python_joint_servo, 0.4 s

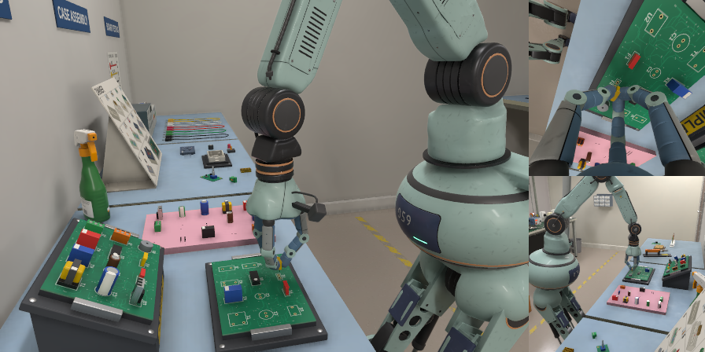R joints -13 32 116 -3 26 21, 407 103 53, -1 0 -100, 100 -8 -1, 0, tips 0 -9 145, 5 6 144, -5 6 144. Torso joints 287. Base. Camera 587 687 400, -25 -92 -31, -96 27 -3
arm.servo_j([-0.235, 0.558, 2.027, -0.061, 0.452, 0.373])
arm.gripper.move(0.000)
arm.move_thumb(0.000, -0.009, 0.145)
arm.move_index(0.005, 0.006, 0.144)
arm.move_middle(-0.005, 0.006, 0.144)
torso.move(0.287)
base.move(0.000, 0.000, 0.000)

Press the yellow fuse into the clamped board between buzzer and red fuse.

arm.servo_j([-0.230, 0.565, 2.024, -0.044, 0.449, 0.353])
arm.gripper.move(0.020)
arm.move_thumb(0.000, 0.013, 0.131)
arm.move_index(-0.018, -0.010, 0.123)
arm.move_middle(0.018, -0.010, 0.123)
